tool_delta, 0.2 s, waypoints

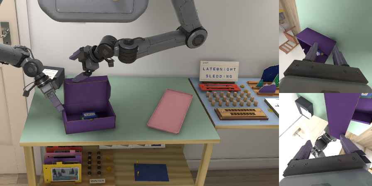R -225 613 1225, -69 66 31, 24 60 -76, 94. L -294 806 1210, 55 81 -19, -27 39 88, 50. Base. Camera 870, 4 50 86, 100 -8 0

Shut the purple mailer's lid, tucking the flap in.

R509572517485512509501 L504502506497502499499 B501500500
